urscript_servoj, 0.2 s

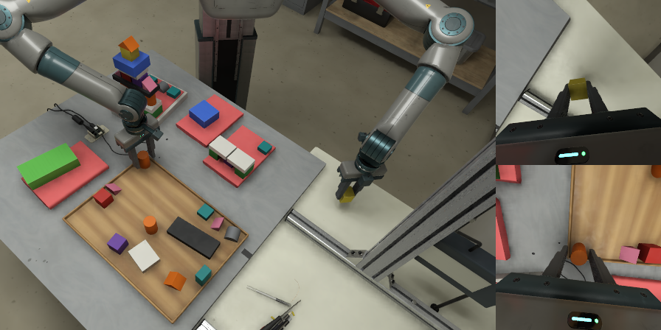R joints 63 66 -108 123 -126 63 31, 384 -359 37, -1 0 -100, 59 -80 0, 52. L joints 86 35 -124 86 -92 53 -130, 631 271 67, 1 0 -100, 5 100 1, 38. Torso joints 816. Base. Camera 1087 -263 1015, -53 21 -82, 21 97 11
servoj([1.0970, 1.1457, -1.8815, 2.1391, -2.1924, 1.0934, 0.5454]) # right
rq_move(152) # right
servoj([1.5030, 0.6121, -2.1677, 1.4977, -1.5979, 0.9306, -2.2759]) # left
rq_move(180) # left
set_torso([0.816])
set_base([0.000, 0.000, 0.0000])

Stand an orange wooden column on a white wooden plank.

servoj([1.0979, 1.1450, -1.8809, 2.1385, -2.1891, 1.0940, 0.5440]) # right
rq_move(217) # right
rq_move(255) # left
set_base([0.000, 0.000, 0.0003])
